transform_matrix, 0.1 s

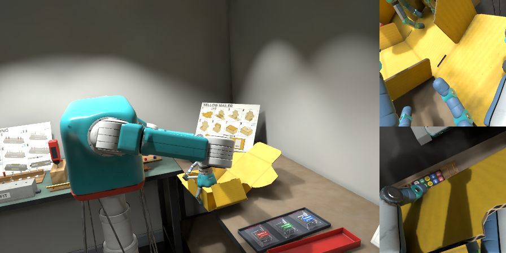R 381 -85 835, 1 0 -100, 93 36 1, 60, tips 0 -37 123, 36 0 123, 0 37 123, -36 0 123. L 453 128 855, -16 -84 -51, -98 19 0, 126, tips 0 92 111, 97 0 107, 0 -79 120, 7 0 111. Base. Camera 27 -1158 1461, 26 93 -26, 95 -29 -8
right matrix: -0.359 0.933 0.009 0.381 0.933 0.359 0.000 -0.085 -0.003 0.008 -1.000 0.835; gripper: 0.060; thumb: 0.000 -0.037 0.123; index: 0.036 0.000 0.123; middle: 0.000 0.037 0.123; ring: -0.036 0.000 0.123
left matrix: -0.097 -0.982 -0.164 0.453 -0.504 0.190 -0.842 0.128 0.858 0.001 -0.514 0.855; gripper: 0.126; thumb: 0.000 0.092 0.111; index: 0.097 0.000 0.107; middle: 0.000 -0.079 0.120; ring: 0.007 0.000 0.111
base: 0.000 0.000 0.000

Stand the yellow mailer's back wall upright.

right matrix: -0.356 0.934 0.000 0.381 0.934 0.356 -0.003 -0.087 -0.003 -0.001 -1.000 0.825; gripper: 0.057; thumb: 0.000 -0.033 0.123; index: 0.050 0.000 0.125; ring: -0.038 0.000 0.124
left matrix: -0.102 -0.980 -0.171 0.456 -0.496 0.199 -0.845 0.114 0.862 -0.001 -0.506 0.850; index: 0.098 0.000 0.106; middle: 0.000 -0.078 0.121
